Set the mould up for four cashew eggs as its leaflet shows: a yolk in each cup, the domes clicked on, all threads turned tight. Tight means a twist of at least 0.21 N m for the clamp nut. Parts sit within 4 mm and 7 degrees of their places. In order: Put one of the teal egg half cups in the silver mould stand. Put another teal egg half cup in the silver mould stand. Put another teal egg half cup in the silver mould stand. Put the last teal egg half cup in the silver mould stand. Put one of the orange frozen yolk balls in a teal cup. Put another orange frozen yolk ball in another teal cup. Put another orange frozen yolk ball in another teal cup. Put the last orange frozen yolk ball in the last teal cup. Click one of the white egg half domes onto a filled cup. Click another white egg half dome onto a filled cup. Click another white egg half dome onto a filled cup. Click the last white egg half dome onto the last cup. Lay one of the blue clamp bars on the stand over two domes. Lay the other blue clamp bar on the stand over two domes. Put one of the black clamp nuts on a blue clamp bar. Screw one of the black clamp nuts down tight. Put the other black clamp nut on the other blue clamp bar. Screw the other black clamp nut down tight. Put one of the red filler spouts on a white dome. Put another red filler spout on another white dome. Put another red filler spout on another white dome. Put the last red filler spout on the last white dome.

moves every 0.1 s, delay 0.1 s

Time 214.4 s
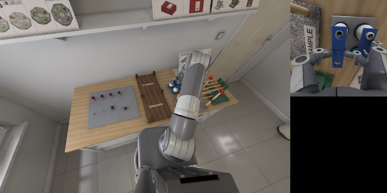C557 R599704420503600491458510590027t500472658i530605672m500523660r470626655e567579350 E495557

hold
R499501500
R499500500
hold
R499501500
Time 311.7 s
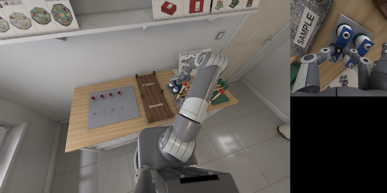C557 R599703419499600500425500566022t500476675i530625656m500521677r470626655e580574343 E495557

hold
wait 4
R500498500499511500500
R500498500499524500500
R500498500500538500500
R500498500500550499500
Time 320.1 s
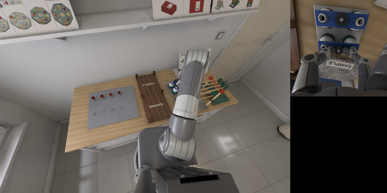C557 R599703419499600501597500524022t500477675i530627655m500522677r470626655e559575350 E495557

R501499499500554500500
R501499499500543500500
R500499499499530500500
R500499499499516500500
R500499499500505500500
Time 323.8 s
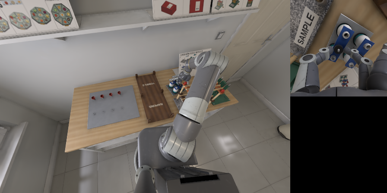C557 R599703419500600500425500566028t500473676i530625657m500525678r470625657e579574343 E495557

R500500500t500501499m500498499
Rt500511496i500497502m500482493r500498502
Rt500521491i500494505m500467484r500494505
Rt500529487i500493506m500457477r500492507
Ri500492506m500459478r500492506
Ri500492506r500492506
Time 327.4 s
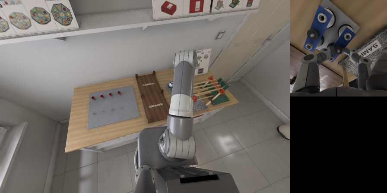C557 R599703419500600500583500445022t500476675i530626656m500522677r470627654e552577353 E495557

R501497499t500507498m500489497
R501497499500496500500t500499500m500501500r500500499
R500496499500491500500t500498500m500502500r500500499
R500497499500479500500t500498500m500503500r500501499
R500499499500466500500t500497500m500504500
R500501500500458500500t500497500
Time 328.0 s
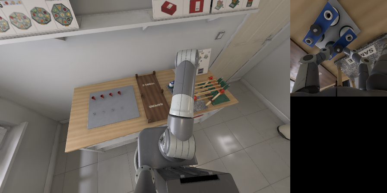C557 R600702419500600500597500474029t500473676i530626656m500525678r470626654e555575352 E495557

R500500500500453500500
R500500500500451500500t500498500m500502500r500500501
R500500500500451500500i500499501r500498502
R499500500500452500500
R499500500500452500500t500499500m500501500r500497502
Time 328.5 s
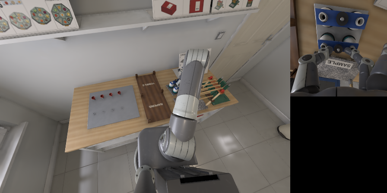C557 R599702419500600500578500563035t500470676i530625656m500528678r470626655e564573348 E495557

R500500500500452500500t500499500r500499501
R500499500499451500500
R500499500499451500500
R500500500500452500500
R500500500500452500500
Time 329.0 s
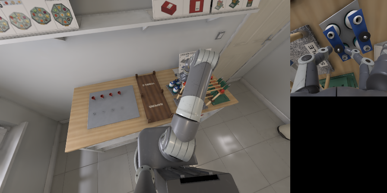C557 R599702419500600500494500600036t500469676i530625657m500529678r470625656e573573345 E495557

R500500500500451500500
R500500500500451500500
R500500499500453500500
R500501499500459500500
R500501500500468501500
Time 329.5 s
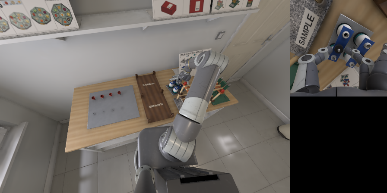C557 R599702419501600500417500556036t500469676i530625657m500529678r470625656e580574342 E495557

R500501500500482500500
R500501500
R499500500500500500500
hold
Rt500504500m500496500
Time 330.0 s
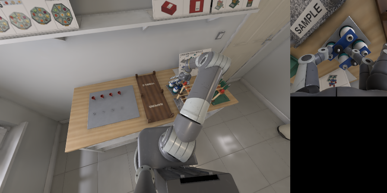C557 R599702419500600500409500542036t500469676i530625657m500529678r470625656e581574342 E495557

R500501500t500505500
Rm500496500
Rt500505500m500496500
Rt500505500m500496500
Rm500499500
Rt500505498i500498501m500492497r500498502
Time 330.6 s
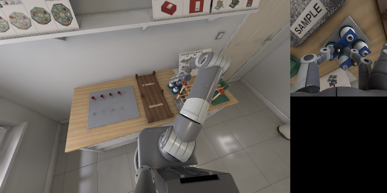C557 R599703419500600500410500543026t500475676i530625657m500524678r470625656e581574342 E495557

Rt500515494i500494505m500475490r500495505
Rt500525488i500493506m500461480r500493506
Rt500527487i500492506m500458478r500493506
Rt500528487i500492506m500458478r500492506
Rt500527488i500492506r500492506
Ri500492505r500492506
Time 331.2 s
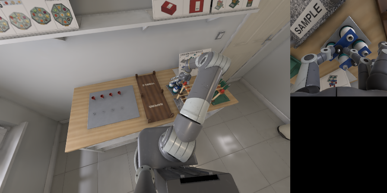C557 R599703419500600500410500543022t500477675i530614665m500522677r470616664e581574342 E495557

R499500500i500492505r500492505
Ri500492505r500492505
Ri500492505r500493504
Ri500492505r500492504
Ri500492504
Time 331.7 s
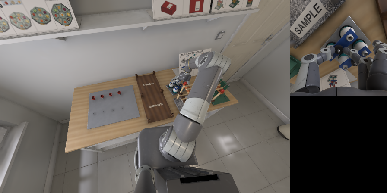C557 R599703419500600500410500543022t500477675i530603672m500522677r470604672e581574342 E495557

Rr500494503
Ri500516490r500516490
Ri500517490r500516490
Ri500516490r500516490
Ri500515488r500515488
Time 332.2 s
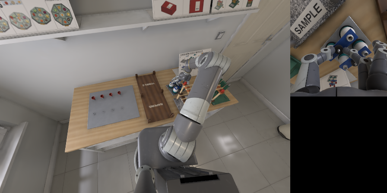C557 R599703419500600500410500543022t500477675i530611667m500522677r470613666e581574342 E495557

Ri500513489r500512490
Ri500510492
hold
hold
hold
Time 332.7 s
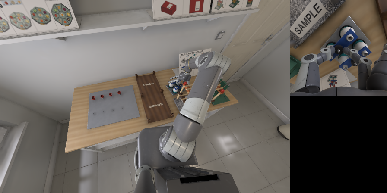C557 R599703419500600500410500543022t500477675i530626656m500522677r470626656e581574342 E495557

hold
R499501500500511500500
R499501500500523500500
R499500500500534500500
R499500500500543500500
R500500500500546500500
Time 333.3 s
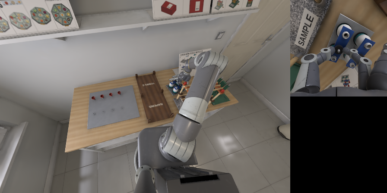C557 R599703419500600500441500581022t500477675i530626656m500522677r470626656e577574344 E495557

R500500500500547500500
R500500500500547500500
R500500500500546500500
R500500500500543500500
R500500500500539500500e492501504
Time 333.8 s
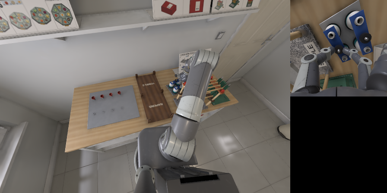C557 R599703419500600500525500597022t500477675i530626656m500522677r470626656e570573347 E495557

R500500500500531500500
R501500500500525500500
R501500500500523500500
R501500500500522500500
R501500500500522500500
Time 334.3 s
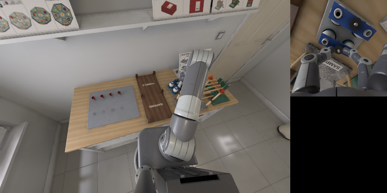C557 R599703419500600500570500572022t500477675i530626656m500522677r470626656e566574348 E495557

R501500500500523499500
R501500500500523499500
R501500500500522500500
R501500500500522500500
R501500500500523500500
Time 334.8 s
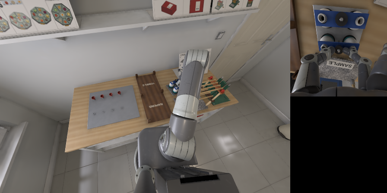C557 R599703419500600500593500536022t500477675i530626656m500522677r470626656e562574350 E495557

R501500500500523500500
R501500499500522500500
R501500499500522500500
R501500499500523500500
R501500499500523500500
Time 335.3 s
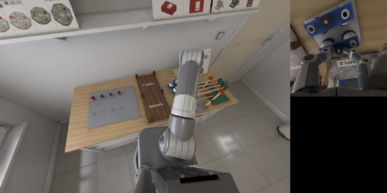C557 R599703419500600500600500493022t500477675i530626656m500522677r470626656e558575351 E495557

R501500500500521500500
R501500502500513499500
hold
hold
Rt500521491m500468485
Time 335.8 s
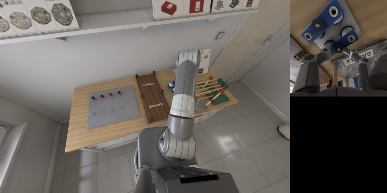C557 R599703419500600500596500473021t500477675i530626656m500521677r470626656e555576352 E495557

R502499503t500507498m500488497
R502498503500497500500t500499500m500501500
R501498503500492500500t500498500m500502500
R501499503500479500500t500498500m500503500
R501499501500466500500t500497500m500503500
R500499500500457500500t500496500m500504500r500499501
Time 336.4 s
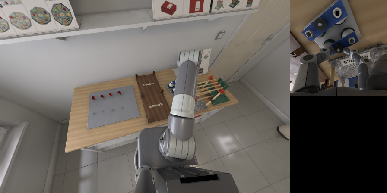C557 R600702419500600499600500496028t500473676i530626656m500525678r470626656e558575351 E495557

R500500500500453500500t500496500i500499501m500504500
R499500500500452500500
R499500500500451501500
R500500500500451501500
R501500500500452500500
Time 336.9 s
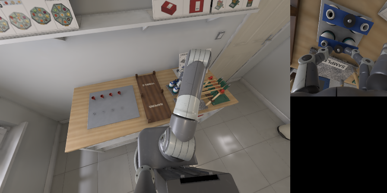C557 R599702419500600500563500578036t500469676i530625657m500529678r470625656e567573348 E495557

R500500500500452500500
R499500500500451500500
R500499500500452500500
R500500500500453500500
R500502500500459500500
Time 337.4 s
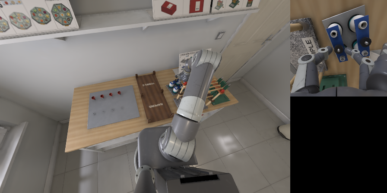C557 R599702419500600500474500596036t500469676i530625657m500529678r470625656e575573344 E495557

R500504500500468500500
R500503500500482500500
hold
R499500500500500500500
hold
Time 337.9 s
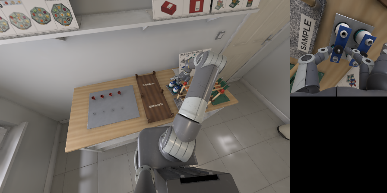C557 R599703419500600500438500578036t500469676i530625657m500529678r470625656e578574343 E495557

hold
hold
R500500499
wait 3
R500501501t500505500m500496500
hold
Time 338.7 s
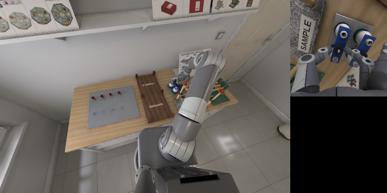C557 R599704419500600500438500579036t500469676i530625657m500528678r470625656e578574344 E495557

Rm500496500
Rt500505500m500496500
Rt500505500m500496500
Rt500500501m500496500
Rt500505498i500499501m500492497r500499501
R500500500t500516493i500495504m500476490r500494505
Rt500527488i500493506m500463481r500493506
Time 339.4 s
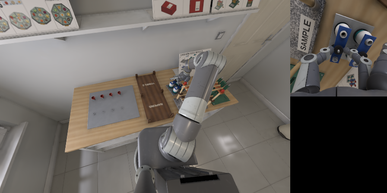C557 R599704419500600500438500579024t500475676i530624658m500523678r470624658e578574344 E495557

Rt500528487i500493506m500459478r500493506
Rt500528487i500492506m500458478r500492506
Ri500492506r500492506
Ri500492506r500492506
R500500500499499500500i500492505r500492505
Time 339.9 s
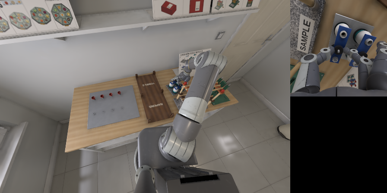C557 R599704419500600501439499579023t500476675i530612667m500523678r470612667e578574343 E495557

Ri500492505r500492505
Ri500493504r500492505
Ri500493504r500492505
Ri500494503r500492504
Ri500495503r500495502
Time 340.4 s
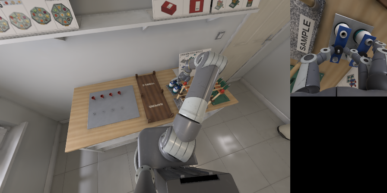C557 R599704419499600501438499579023t500476675i530603673m500522678r470603673e579574343 E495557

hold
Ri500495503r500494503
Ri500505497r500504498
Ri500516489r500516490
Ri500516489r500516489
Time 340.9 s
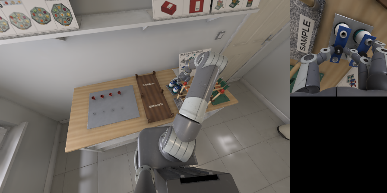C557 R599704419499600501438499579023t500476675i530607670m500523678r470607670e579575343 E495557

Ri500516489r500516489
Ri500512490r500513489
Rr500509493
Rr500504496
Ri500502498
